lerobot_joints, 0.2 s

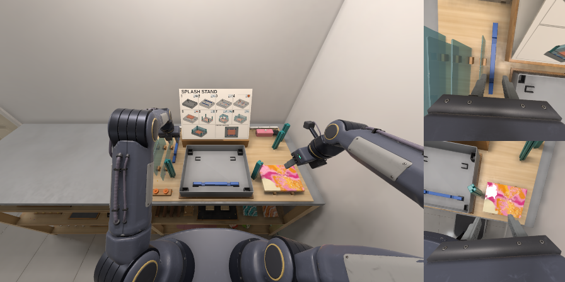R joints 10 -7 -4 114 -15 56 -25, 368 -331 261, 25 7 -97, 26 -96 0, 60. L joints -21 51 -37 75 11 46 -9, 621 226 121, 22 1 -98, 2 -100 0, 36. Torso joints 578. Base. Head 0 47. Camera 52 -1 732, 68 0 -73, 0 -100 0
{"right_j1.pos": 9.9, "right_j2.pos": -6.9, "right_j3.pos": -4.0, "right_j4.pos": 113.8, "right_j5.pos": -14.6, "right_j6.pos": 55.6, "right_j7.pos": -25.3, "right_grip.pos": 55, "left_j1.pos": -21.0, "left_j2.pos": 51.2, "left_j3.pos": -36.9, "left_j4.pos": 75.1, "left_j5.pos": 11.2, "left_j6.pos": 46.5, "left_j7.pos": -8.7, "left_grip.pos": 32, "t1.pos": 578.2, "forward.pos": 0.0, "left.pos": 0.0, "turn_left.pos": 0.0, "pan.pos": 0.0, "tilt.pos": 47.0}

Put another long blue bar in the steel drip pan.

{"right_j1.pos": 9.9, "right_j2.pos": -6.8, "right_j3.pos": -4.0, "right_j4.pos": 113.7, "right_j5.pos": -14.6, "right_j6.pos": 55.7, "right_j7.pos": -25.3, "right_grip.pos": 55, "left_j1.pos": -20.2, "left_j2.pos": 52.7, "left_j3.pos": -36.6, "left_j4.pos": 73.4, "left_j5.pos": 11.3, "left_j6.pos": 48.1, "left_j7.pos": -8.5, "left_grip.pos": 32, "t1.pos": 578.1, "forward.pos": -0.1, "left.pos": 0.0, "turn_left.pos": 0.0, "pan.pos": 0.0, "tilt.pos": 46.9}
